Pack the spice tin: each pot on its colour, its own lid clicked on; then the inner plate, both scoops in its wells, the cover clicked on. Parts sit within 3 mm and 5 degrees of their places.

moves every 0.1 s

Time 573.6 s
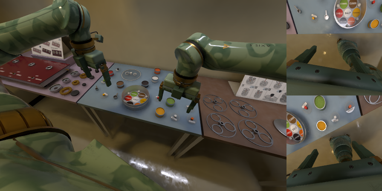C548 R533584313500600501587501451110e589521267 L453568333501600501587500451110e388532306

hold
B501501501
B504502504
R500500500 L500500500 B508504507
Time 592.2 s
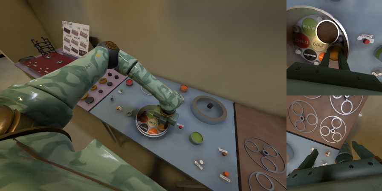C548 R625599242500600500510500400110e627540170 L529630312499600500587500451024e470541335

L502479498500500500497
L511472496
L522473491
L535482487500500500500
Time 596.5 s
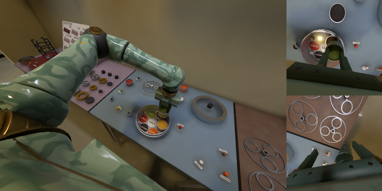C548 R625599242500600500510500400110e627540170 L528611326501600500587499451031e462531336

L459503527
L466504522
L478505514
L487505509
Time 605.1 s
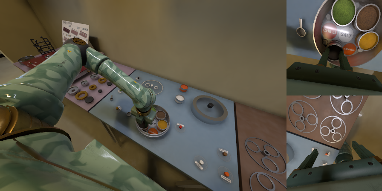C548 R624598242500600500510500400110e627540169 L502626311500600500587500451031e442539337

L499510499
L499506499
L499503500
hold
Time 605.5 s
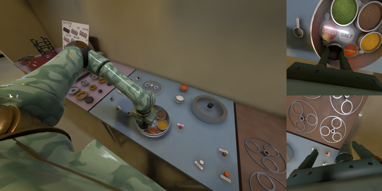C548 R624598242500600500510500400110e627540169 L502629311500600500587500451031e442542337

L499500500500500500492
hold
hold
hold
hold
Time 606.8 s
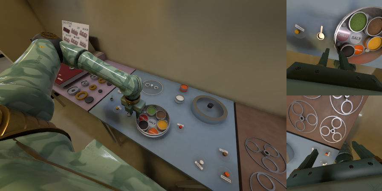C548 R624598242500600500510500400110e627540169 L488617321501600500587499451031e424534333

L458501530
L458502530
L458503530
L459507529
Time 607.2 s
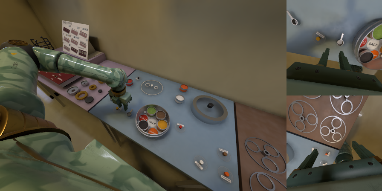C548 R624598242500600500510500400110e627540169 L473618332501600500587500451031e405537324

L460513528
L468520523500500501500
L477524517
L487520509
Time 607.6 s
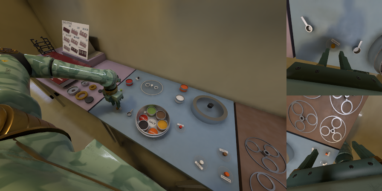C548 R624598242500600500510500400110e627540169 L459626342500600500587500451031e398541318

L495513503
L499507500
L500504500
hold
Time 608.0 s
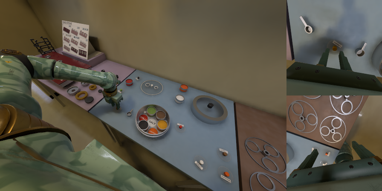C548 R624598242500600500510500400110e627540169 L458630343500600500587500451031e398542318

hold
hold
L501505502
L502512504
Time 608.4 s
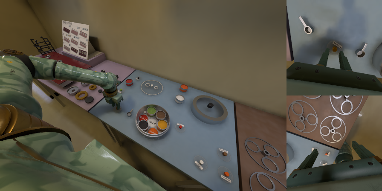C548 R624598242500600500510500400110e627540169 L458631344500600500587500451031e399542319

L501515503
L500513501
L500509500
L500505499
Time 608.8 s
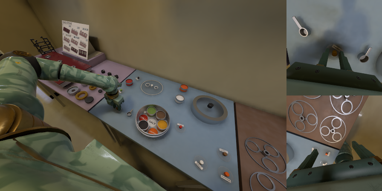C548 R624598242500600500510500400110e627540169 L459636344500600500587500451031e401544321

hold
hold
hold
L500501500500500500468
hold
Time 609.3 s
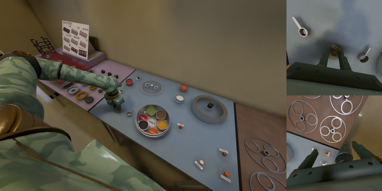C548 R624598242500600500510500400110e627540169 L459637345500600500587500451016e401544321

hold
hold
hold
hold
L500493499
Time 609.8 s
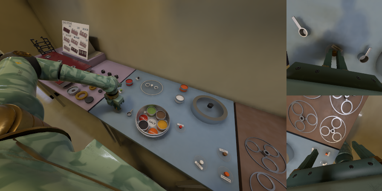C548 R624598242500600500510500400110e627540169 L459636344500600500587500451014e401544321

L502484498
L508474496
L515468493
L525468489
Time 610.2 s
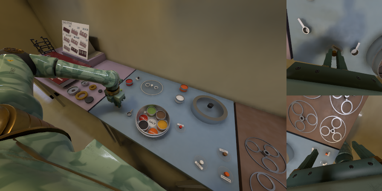C548 R624598242500600500510500400110e627540169 L463625342500600501587500451014e400541320

L535471485
L542478482
L544485480
L545491479e540489521
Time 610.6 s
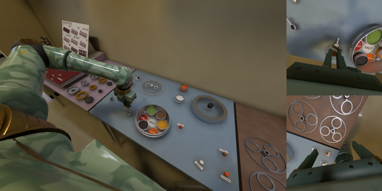C548 R624598242500600500510500400110e627540169 L481617334499600500587501451014e411537327

L547494478500500499500
L547497478
L547499478
L547499478
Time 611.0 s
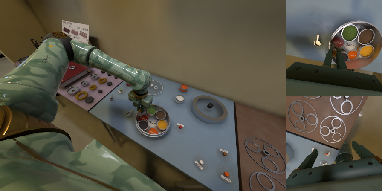C548 R624598242500600500510500400110e627540169 L500616325499600500587501451014e431534335

L546500478
L547501478
L546502478500500499500
L542502481
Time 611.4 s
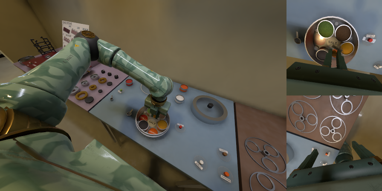C548 R624598242500600500510500400110e627540169 L520617316499600500587501451014e454534337

L535503484
L524504489
L513504494
L505503497
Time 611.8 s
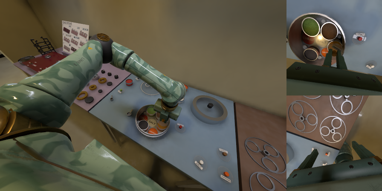C548 R624598242500600500510500400110e627540169 L529618312500600500587500451014e466536335

L501502499
L500501500
hold
hold
hold
